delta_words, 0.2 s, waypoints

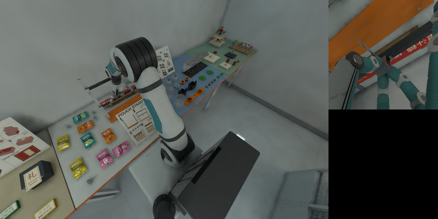R -349 643 607, -20 96 21, -64 -28 71, 12, tips 0 -16 146, 99 -32 140, 8 10 146, -8 11 146, -91 -30 145. Base. Camera 863, 0 82 57, 100 0 0

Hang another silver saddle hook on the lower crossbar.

R left 2 down 2 away 3 tipaway 0 close 12t500510495i500500500m501494498r498494498l500500500 B500500500
